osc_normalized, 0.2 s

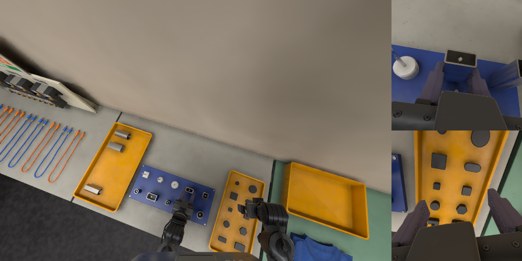R 139 -250 173, 0 0 -100, 0 -100 0, 94. L 200 37 71, 75 -25 -62, -32 -95 0, 39. Base. Head 0 69. Camera 216 0 941, 36 0 -93, 0 -100 0

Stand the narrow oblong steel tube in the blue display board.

[0.000, 0.000, 0.000, 0.000, 0.000, 0.000, -1.00, 0.000, 0.000, 0.000, 0.000, 0.000, 0.000, -0.18, 0.000, 0.000, 0.000, 0.000, 0.000]
